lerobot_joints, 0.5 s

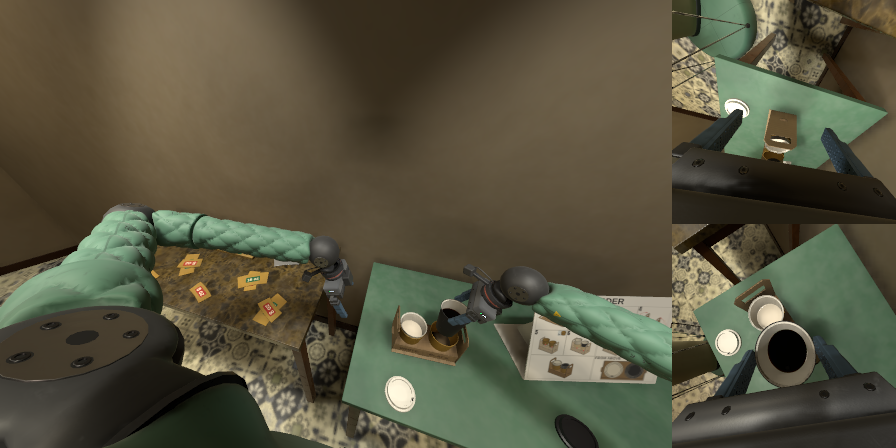R joints 65 52 -87 120 -105 60 -17, 634 -111 243, 5 41 -91, 99 -11 0, 79. L joints 55 66 -81 134 65 -63 -7, 524 206 234, 9 -32 -94, 96 27 0, 110. Torso joints 924. Base. Camera 141 42 875, 69 36 -63, 47 -89 0
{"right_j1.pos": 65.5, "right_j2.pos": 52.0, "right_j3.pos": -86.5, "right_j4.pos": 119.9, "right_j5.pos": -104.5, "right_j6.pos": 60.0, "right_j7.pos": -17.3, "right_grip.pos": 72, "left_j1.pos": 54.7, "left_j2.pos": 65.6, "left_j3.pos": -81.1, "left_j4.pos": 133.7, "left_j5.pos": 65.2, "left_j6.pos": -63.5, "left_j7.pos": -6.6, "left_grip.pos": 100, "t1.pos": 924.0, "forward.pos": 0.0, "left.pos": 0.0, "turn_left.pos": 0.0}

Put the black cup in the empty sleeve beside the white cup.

{"right_j1.pos": 65.1, "right_j2.pos": 51.7, "right_j3.pos": -86.8, "right_j4.pos": 119.3, "right_j5.pos": -104.2, "right_j6.pos": 59.9, "right_j7.pos": -18.9, "right_grip.pos": 67, "left_j1.pos": 54.7, "left_j2.pos": 65.6, "left_j3.pos": -81.1, "left_j4.pos": 133.7, "left_j5.pos": 65.2, "left_j6.pos": -63.5, "left_j7.pos": -6.7, "left_grip.pos": 100, "t1.pos": 924.1, "forward.pos": 0.0, "left.pos": 0.1, "turn_left.pos": 0.0}
